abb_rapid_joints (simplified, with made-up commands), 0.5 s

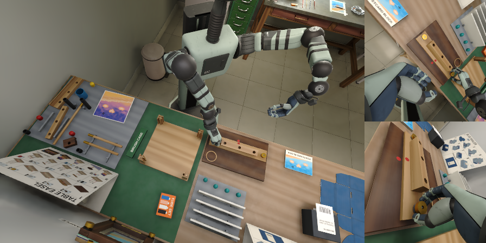R joints 139 9 25 127 21 22 -4, 463 -112 44, -1 0 -100, 98 20 -1, 27, tips 13 19 104, 20 59 106, 5 59 105, -8 34 55. L joints 130 50 64 94 55 -52 33, 474 140 244, -32 -91 -28, -39 -14 91, 20, tips 12 -23 105, 18 -55 105, 3 -55 105, -10 -56 102. Torso joints 647. Base. Camera 687 -414 962, -38 17 -91, 34 94 3
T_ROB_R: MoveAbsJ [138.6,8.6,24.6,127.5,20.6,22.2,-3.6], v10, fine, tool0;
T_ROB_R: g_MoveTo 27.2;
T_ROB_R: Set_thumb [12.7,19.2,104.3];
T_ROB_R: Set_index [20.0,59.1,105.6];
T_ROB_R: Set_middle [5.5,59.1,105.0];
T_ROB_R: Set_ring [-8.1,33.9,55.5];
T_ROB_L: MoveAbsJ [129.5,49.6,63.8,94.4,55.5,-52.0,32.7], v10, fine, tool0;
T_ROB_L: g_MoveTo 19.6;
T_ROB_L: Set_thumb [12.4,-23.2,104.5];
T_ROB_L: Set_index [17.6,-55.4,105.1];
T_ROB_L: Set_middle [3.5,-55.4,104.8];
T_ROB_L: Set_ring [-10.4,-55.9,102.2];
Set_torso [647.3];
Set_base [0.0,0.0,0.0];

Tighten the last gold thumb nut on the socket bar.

T_ROB_R: MoveAbsJ [138.4,14.4,19.8,126.0,7.8,18.6,-27.3], v50, fine, tool0;
T_ROB_R: g_MoveTo 5.8;
T_ROB_R: Set_thumb [12.9,28.8,102.7];
T_ROB_R: Set_index [19.2,53.0,104.4];
T_ROB_R: Set_middle [5.0,51.6,103.7];
T_ROB_R: Set_ring [-8.1,34.0,53.8];
T_ROB_L: MoveAbsJ [129.5,49.7,63.8,94.4,55.5,-52.0,32.6], v10, fine, tool0;
T_ROB_L: g_MoveTo 19.1;
T_ROB_L: Set_thumb [12.3,-23.2,104.5];
T_ROB_L: Set_index [17.6,-55.6,105.1];
T_ROB_L: Set_middle [3.5,-54.7,104.9];
T_ROB_L: Set_ring [-10.5,-55.7,102.2];
Set_base [-0.2,-0.2,0.0];
